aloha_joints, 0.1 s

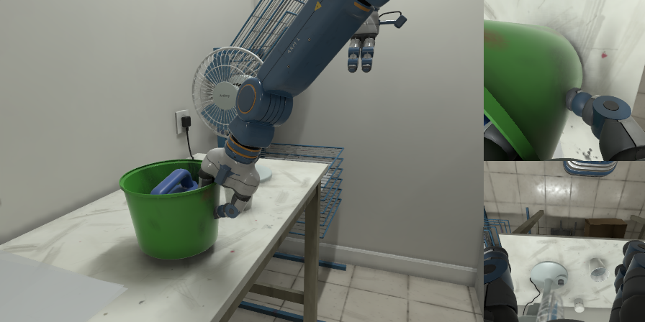R joints -10 23 -9 100 -20 59 -78, 470 -206 348, 0 0 -100, 0 100 0, 115, tips 0 -72 116, 15 70 117, -15 70 117. L joints 8 65 1 73 -53 18 33, 675 203 104, 46 -1 -89, -89 3 -46, 0, tips 0 11 114, 14 -10 120, -16 -6 118. Torso joints 262. Camera 363 773 367, 39 -88 -27, -92 -40 -3
[0.140, 1.142, 0.023, 1.274, -0.933, 0.312, 0.581, 0.00, 0.000, 0.011, 0.114, 0.014, -0.010, 0.120, -0.016, -0.006, 0.118, -0.170, 0.408, -0.154, 1.753, -0.341, 1.022, -1.358, 1.00, 0.000, -0.072, 0.116, 0.015, 0.070, 0.117, -0.015, 0.070, 0.117, 0.262]

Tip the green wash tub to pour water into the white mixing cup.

[0.090, 1.158, -0.042, 1.278, -0.950, 0.282, 0.641, 0.00, 0.002, 0.000, 0.107, 0.016, 0.002, 0.113, -0.020, 0.012, 0.103, -0.170, 0.407, -0.154, 1.755, -0.341, 1.022, -1.358, 1.00, 0.000, -0.072, 0.116, 0.015, 0.070, 0.117, -0.015, 0.070, 0.117, 0.262]
